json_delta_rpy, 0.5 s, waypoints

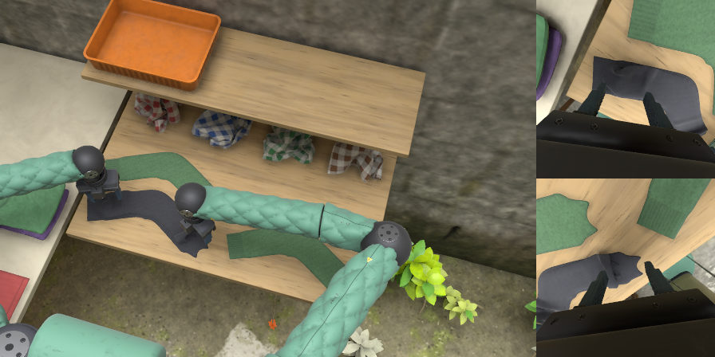R 587 55 69, 0 0 -100, -51 -86 0, 65. L 614 354 68, 0 -1 -100, 39 -92 1, 65. Base. Camera -19 -317 1705, 45 13 -89, 28 -96 1

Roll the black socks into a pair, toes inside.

{"right": {"position": {"x": 1.0, "y": -6.3, "z": 14.8}, "rotation": {"roll": 0.8, "pitch": 0.2, "yaw": 1.0}}, "left": {"position": {"x": 0.2, "y": -5.3, "z": 14.9}, "rotation": {"roll": 0.1, "pitch": 0.1, "yaw": 0.0}}}
